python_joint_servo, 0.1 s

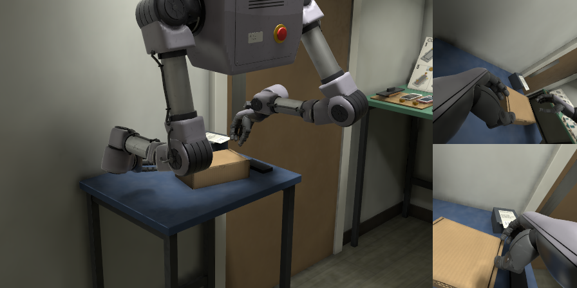R joints -36 12 125 6 -44 31, 313 -290 119, 16 27 -95, 95 -29 7, 35, tips 15 21 124, 23 71 126, 5 72 125, -13 71 122, -33 71 109. L joints -20 -1 109 71 -68 12, 311 28 141, -24 -96 -17, -95 19 26, 36, tips 15 -21 125, 23 -72 126, 5 -72 125, -13 -72 122, -33 -72 110. Torso joints 645. Base. Camera -1146 1102 796, 71 -63 -33, -66 -75 0
right.servo_j([-0.634, 0.213, 2.179, 0.108, -0.759, 0.540])
right.gripper.move(0.035)
right.move_thumb(0.015, 0.021, 0.124)
right.move_index(0.023, 0.071, 0.126)
right.move_middle(0.005, 0.072, 0.125)
right.move_ring(-0.013, 0.071, 0.122)
right.move_little(-0.033, 0.071, 0.109)
left.servo_j([-0.351, -0.015, 1.898, 1.247, -1.184, 0.208])
left.gripper.move(0.036)
left.move_thumb(0.015, -0.021, 0.125)
left.move_index(0.023, -0.072, 0.126)
left.move_middle(0.005, -0.072, 0.125)
left.move_ring(-0.013, -0.072, 0.122)
left.move_little(-0.033, -0.072, 0.110)
torso.move(0.645)
base.move(0.000, 0.000, 0.000)

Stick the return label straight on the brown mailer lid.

right.servo_j([-0.633, 0.234, 2.089, 0.044, -0.538, 0.538])
right.gripper.move(0.017)
right.move_thumb(0.016, 0.040, 0.120)
right.move_index(0.022, 0.062, 0.124)
right.move_middle(0.005, 0.067, 0.124)
right.move_ring(-0.013, 0.070, 0.122)
left.move_index(0.023, -0.072, 0.125)
left.move_ring(-0.013, -0.071, 0.121)
left.move_little(-0.033, -0.073, 0.110)
